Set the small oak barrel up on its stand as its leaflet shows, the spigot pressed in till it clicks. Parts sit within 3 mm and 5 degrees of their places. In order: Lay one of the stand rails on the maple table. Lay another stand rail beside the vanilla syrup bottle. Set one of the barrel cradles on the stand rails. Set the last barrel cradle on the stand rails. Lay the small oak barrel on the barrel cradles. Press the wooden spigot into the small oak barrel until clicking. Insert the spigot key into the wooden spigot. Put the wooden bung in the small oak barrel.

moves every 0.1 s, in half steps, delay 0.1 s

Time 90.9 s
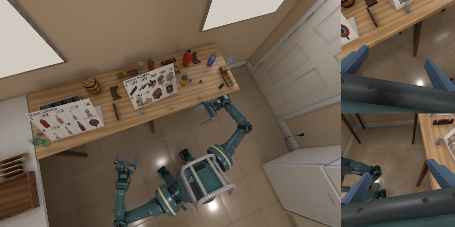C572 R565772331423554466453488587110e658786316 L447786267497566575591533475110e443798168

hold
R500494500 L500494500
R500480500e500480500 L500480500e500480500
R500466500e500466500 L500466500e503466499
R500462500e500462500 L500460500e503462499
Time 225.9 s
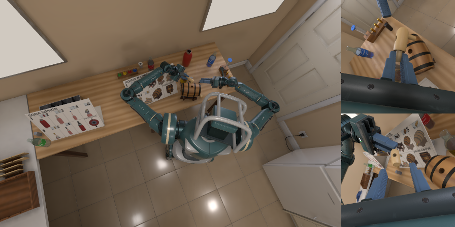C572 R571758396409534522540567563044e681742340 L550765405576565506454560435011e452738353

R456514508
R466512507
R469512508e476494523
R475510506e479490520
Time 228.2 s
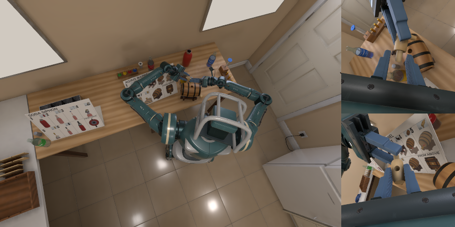C572 R555763399408534522540567562023e671741351 L549765405576565505454560435030e451738353

R520492496 L457462497e477480476
R522490495 L444452497
R511496496 L451458497
L465472497
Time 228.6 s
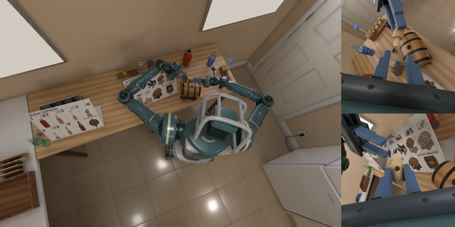C572 R559761398409534522540567562023e674741348 L540756404576565506454560435030e447734348

L477480499
L487488500
L494494500
hold
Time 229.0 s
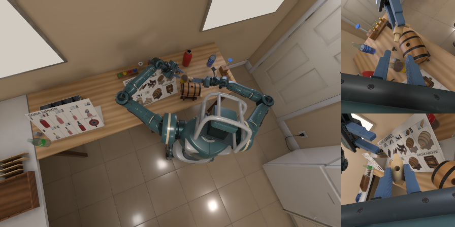C572 R559762398409534522540567562023e673741349 L536753404576565505454560435030e446733346

L500500500
hold
B500499501
B502496504
B504492508
R503500501 B506487511
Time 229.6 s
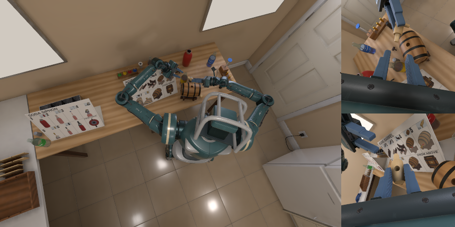C572 R559762399408534522539567563023e674741350 L536753404576565506454560434030e447733346

B509483515
B511479519
B512476523
B514473526
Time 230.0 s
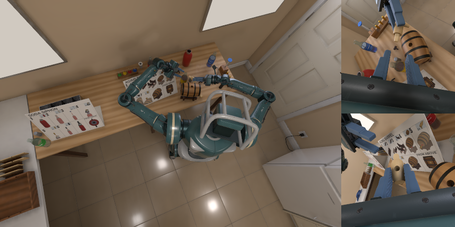C572 R561762402407534517536567565023e680741360 L538753406576565510457560432030e452733343

B516471528
B517468530
B518465532
B518464534
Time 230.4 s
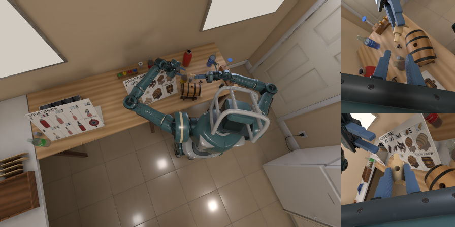C572 R564762406406534510531567567023e685741372 L541753408575565515463560429030e459733340

B519464534
B519463535
B519463535
B519464535
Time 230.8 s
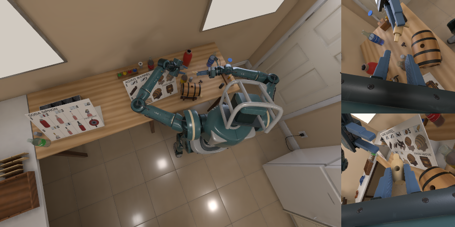C572 R568762414406534499523567570023e693741396 L545753413572565524471560425030e473733334

B519465533
B518466531
B517468530
B515470528
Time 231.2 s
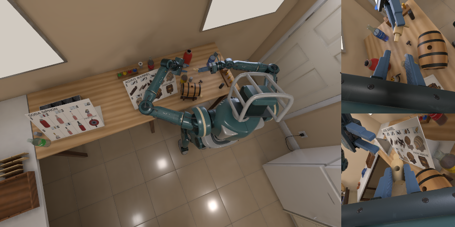C572 R571762420406534490517567572023e696741411 L548753417570565530478560423030e482733333

B514473526
B512476523
B510481518
B508484515
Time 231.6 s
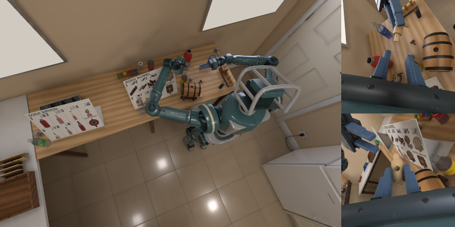C572 R573762425407534482511567573023e698741428 L550753421567565536485560421030e492733331

B506488511
B504492508
hold
hold
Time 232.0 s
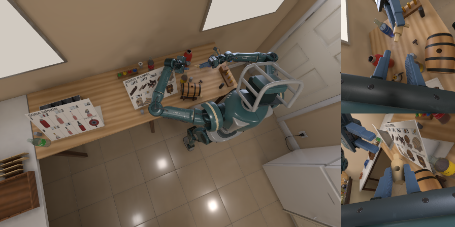C572 R573762428408534480508567574023e698741433 L551753422566565538487560421030e495733331

hold
hold
hold
R518510488504500499500 L493520491494494499470
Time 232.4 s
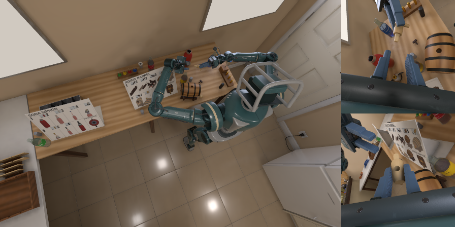C572 R573762427408534480508567574023e698741433 L550753422566565538487560421030e494733331

R536522473510498499500 L484544482488484496500
R556536457516498498500 L478568471479470493500
R570550449521498497500 L473586464469460492500
R567558451523498497500 L472590466467458489500
